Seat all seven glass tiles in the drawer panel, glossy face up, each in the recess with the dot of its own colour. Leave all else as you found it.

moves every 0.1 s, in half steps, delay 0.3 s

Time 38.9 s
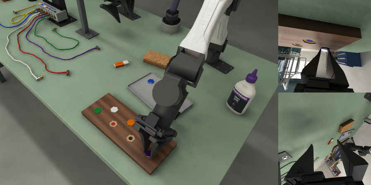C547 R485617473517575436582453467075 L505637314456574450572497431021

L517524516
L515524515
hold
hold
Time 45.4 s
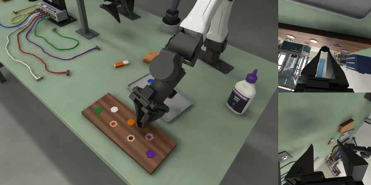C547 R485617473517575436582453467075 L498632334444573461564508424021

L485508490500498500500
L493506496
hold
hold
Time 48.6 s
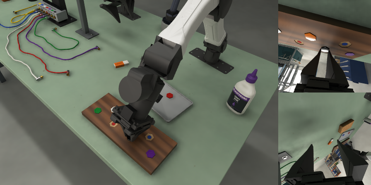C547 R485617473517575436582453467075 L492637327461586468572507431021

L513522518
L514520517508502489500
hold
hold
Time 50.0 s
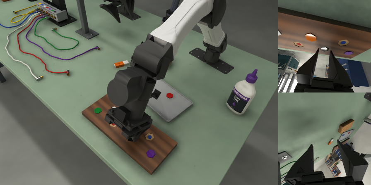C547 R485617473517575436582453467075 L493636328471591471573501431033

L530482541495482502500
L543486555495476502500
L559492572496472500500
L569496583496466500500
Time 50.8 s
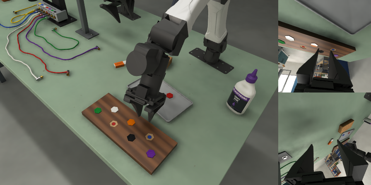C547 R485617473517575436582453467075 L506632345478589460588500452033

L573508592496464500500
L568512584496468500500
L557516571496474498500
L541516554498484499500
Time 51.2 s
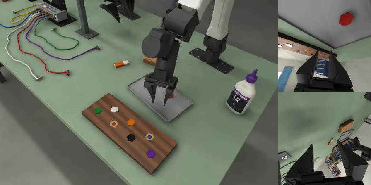C547 R485617473517575436582453467075 L517632358487588454595498469033

L528514538
L514510521
L506506510
hold
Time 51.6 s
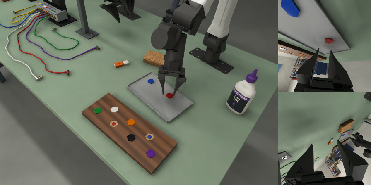C547 R485617473517575436582453467075 L526635370493587451598498482033

hold
hold
L501514503498498499500
L502530505499498497500
L503534506
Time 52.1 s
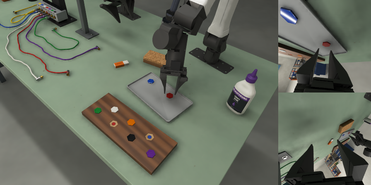C547 R485617473517575436582453467075 L527636372494587451599497483033

L503528504501498498500
L504516502
hold
hold
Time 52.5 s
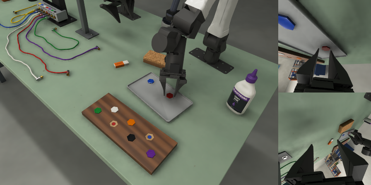C547 R485617473517575436582453467075 L527640372495587451599496484033

L504510505501500498484
hold
L505510503
hold
L504506505
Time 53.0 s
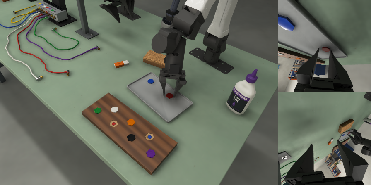C547 R485617473517575436582453467075 L527640372495587451599497484032

L501490503501500498494
L495472497500502500500
L472464480497508505500
L441462466493520510500
L421468448492528511500
L409478437491532513500
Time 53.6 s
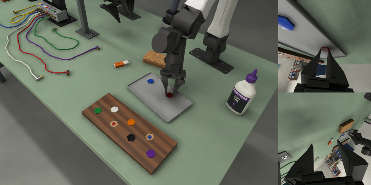C547 R485617473517575436582453467075 L527639372495587451599496484021

L399488434491536513500
L396494432488536514500
L394498432488536514500
L393500429488538514500
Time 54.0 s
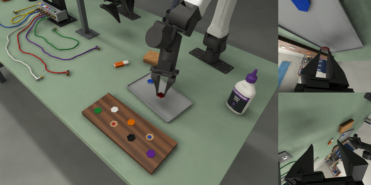C547 R485617473517575436582453467075 L516633365483584449596501471021

L391500428488538514500
L393500429490536515500
L400502433491532513500
L415506443492528511500
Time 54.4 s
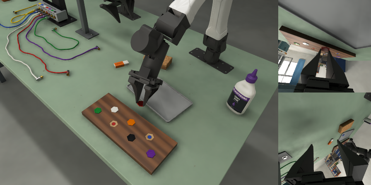C547 R485617473517575436582453467075 L498633354466579449587506450021

L434512462494520506500
L454516480
L474512489500504500500
L487506495
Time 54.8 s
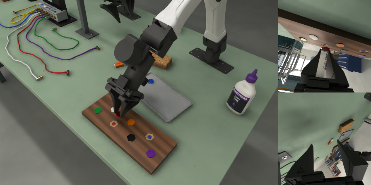C547 R485617473517575436582453467075 L481633342450573454575509434021

hold
hold
hold
L498508495499500502500
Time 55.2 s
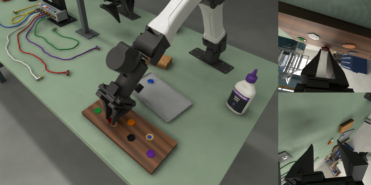C547 R485617473517575436582453467075 L476635340448573455572509431021

L504514488
L504512493498500504500
L508510498
L512522504504500497500
L515528506506500494500
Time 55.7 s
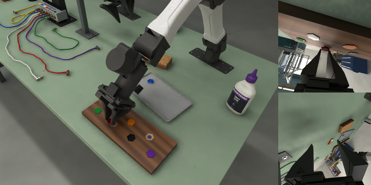C547 R485617473517575436582453467075 L476636339447572455572509431021

L518522501503498495500
L522516496501496494500
L528520499502496488500
L530524503503496481500
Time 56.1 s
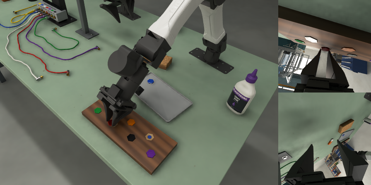C547 R485617473517575436582453467075 L477637339447572455572509431021

L530528512508498472500
L530530521513500468500
L527530521514500469500
L522528523512502473500
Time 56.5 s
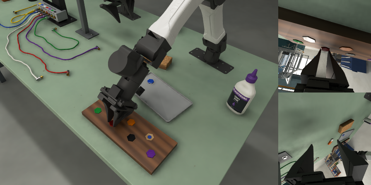C547 R485617473517575436582453467075 L478637339450573454573507432021

L516526520
L514524517
hold
hold
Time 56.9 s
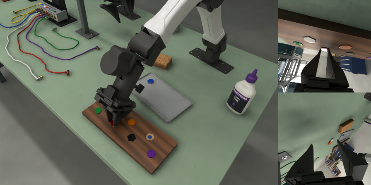C547 R485617473517575436582453467075 L478637340457579456573501431021

L514522517506502489512
hold
hold
hold
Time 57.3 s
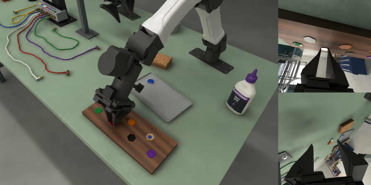C547 R485617473517575436582453467075 L478637340459580457573501431024

L512520516
L505496507505500496500
L500472500501502503500
L506468514500512504500
L520472535501524503500
L533478556501534503500
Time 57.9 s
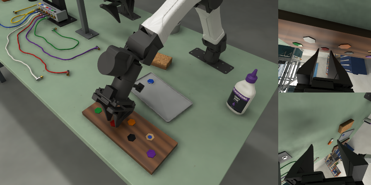C547 R485617473517575436582453467075 L479637340460581457573500431033

L541482567499542502500
L543488576499544502500
L545494577502544501500
L541500567503538499500
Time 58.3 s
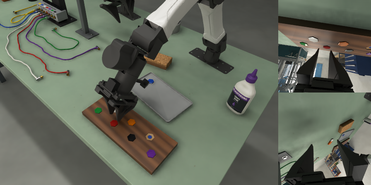C547 R485617473517575436582453467075 L481634345454580463564502424033

L533500561503534499500
L532500551503528499500
L531500553503526499500
L535502562503532499500
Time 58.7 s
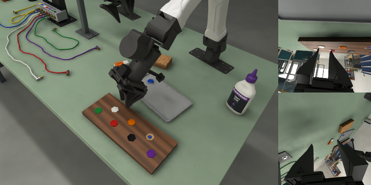C547 R485617473517575436582453467075 L488632358445580476543502410033

L543502573503538499500
L546500584502544501500
L546500588504546502500
L547502586504548502500
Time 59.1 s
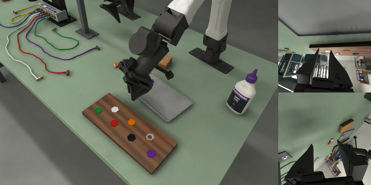C547 R485617473517575436582453467075 L493633366442581487527503404033

L547506582503546499500
L546508575503542499500
L540510565503534499500
L531512548502520501500
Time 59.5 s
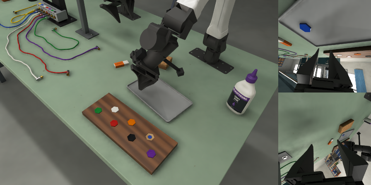C547 R485617473517575436582453467075 L501633380440580503500505400033

L521512532
L513510518498502499500
L507506508497502501500
hold
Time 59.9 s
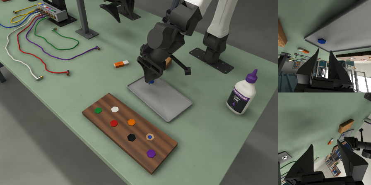C547 R485617473517575436582453467075 L507635391443580516480506402033

hold
L501500503
hold
hold
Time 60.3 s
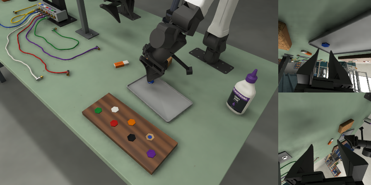C547 R485617473517575436582453467075 L509636393443580516479505402033

hold
L502512501500500500500
L503524499503502499500
L504530502503502499500
L503526499
hold
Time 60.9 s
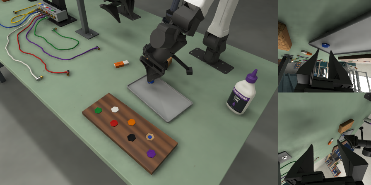C547 R485617473517575436582453467075 L509637393443580516479505402033

hold
hold
L505508503501500498484
hold
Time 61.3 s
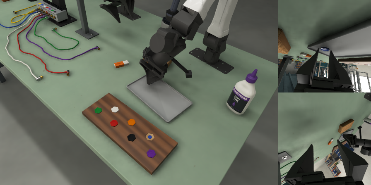C547 R485617473517575436582453467075 L509639393442580517479506402033

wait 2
L504506500
L504490497500500500494
L503472490499498502500
L496466473498488504500
L490470451497478505500
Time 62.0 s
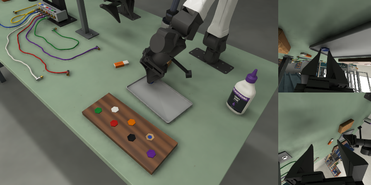C547 R485617473517575436582453467075 L509639393442580517479506402022

L486476433499468506500
L486480420498462508500
L488484412500460509500
L491490411500458509500
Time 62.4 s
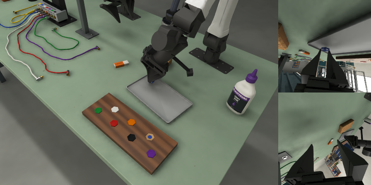C547 R485617473517575436582453467075 L509636390441579514484505401021

L492494409500458509500
L490494408498458508500
L490494404498458508500
L490494399498458508500
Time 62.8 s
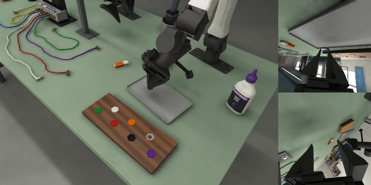C547 R485617473517575436582453467075 L507633376436577499507505400021

L494496401500458509500
L494496406500458509500
L492498409500456509500
L492500409497456510500
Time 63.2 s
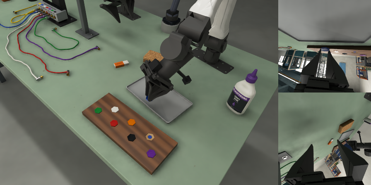C547 R485617473517575436582453467075 L506632360435574483531505405021

L492500409497456510500
L495500413498460508500
L494500415498464508500
L493502424499470506500
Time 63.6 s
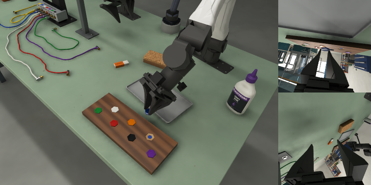C547 R485617473517575436582453467075 L505632345437571467553507416021

L497506442
L501510460501492503500
L502508476
L500506487
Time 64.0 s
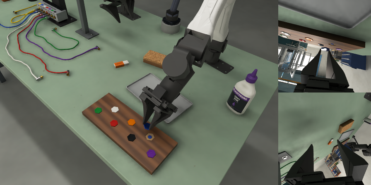C547 R485617473517575436582453467075 L504632332443568453570509429021

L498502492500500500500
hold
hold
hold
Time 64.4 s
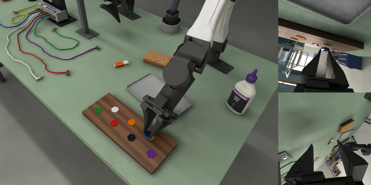C547 R485617473517575436582453467075 L504634327445568452572510431021

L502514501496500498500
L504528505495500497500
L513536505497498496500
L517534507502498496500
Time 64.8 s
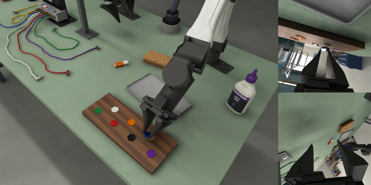C547 R485617473517575436582453467075 L504634327445568452572510431021

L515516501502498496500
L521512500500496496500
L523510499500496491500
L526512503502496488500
